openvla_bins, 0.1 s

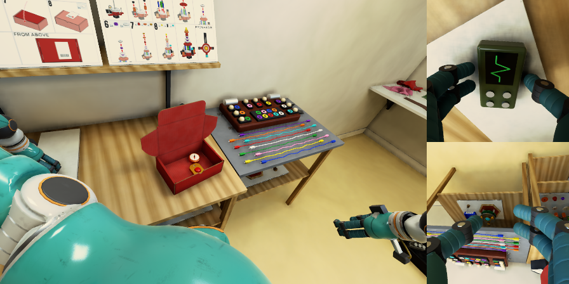R 393 237 590, -17 33 93, -94 24 -26, 36, tips 0 -27 145, 12 26 147, -12 26 146. L -623 103 745, -10 62 78, -99 -16 0, 56, tips 0 39 146, 12 -34 146, -12 -34 146. Base. Camera 701, 15 -73 -66

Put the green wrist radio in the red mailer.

128 128 128 128 128 128 73 128 128 128 128 128 128 128 128 128 128 128 128 128 128 128 96 128 127 128 128 129 128 128 129 128 128 128 128
